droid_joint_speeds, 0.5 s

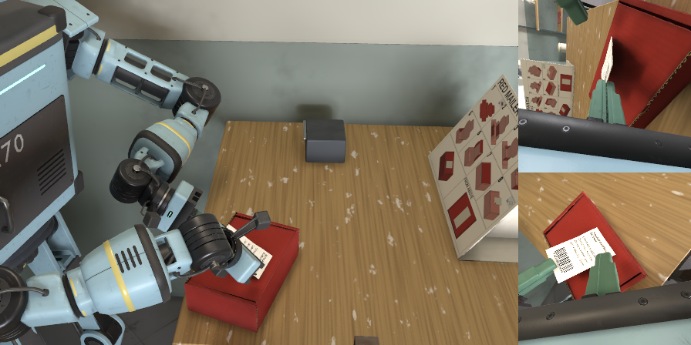R joints 70 19 -64 72 87 -64 -19, 552 6 155, 9 66 -74, 88 -41 -25, 0. L joints 67 23 -93 117 0 -100 7, 457 72 137, 86 12 -50, -50 -7 -86, 0. Torso joints 519. Base. Camera 860 -729 917, -30 76 -58, 93 36 -1

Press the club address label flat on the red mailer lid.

[-0.04, -0.25, -0.12, -0.25, -0.05, 0.16, -0.06, 1.00, -0.12, -0.01, -0.10, -0.08, -0.15, 0.05, 0.09, 1.00, -0.001, 0.000, 0.000, 0.000]
